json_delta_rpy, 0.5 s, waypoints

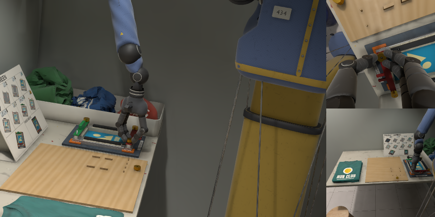R 187 -553 72, 0 0 -100, -7 -100 0, 13, tips 0 -19 176, 15 17 178, -15 15 177. Camera 2032 233 803, -90 -33 -28, -38 91 15

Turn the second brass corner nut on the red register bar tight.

{"arm": {"position": {"x": 2.0, "y": -2.1, "z": 0.6}, "rotation": {"roll": 0.0, "pitch": 0.1, "yaw": -54.0}, "grip": 0.00, "thumb": {"thumb_x": 0.0, "thumb_y": 25.1, "thumb_z": -11.0}, "index": {"index_x": 0.0, "index_y": -20.2, "index_z": -8.0}, "middle": {"middle_x": 0.0, "middle_y": -17.0, "middle_z": -7.0}}}
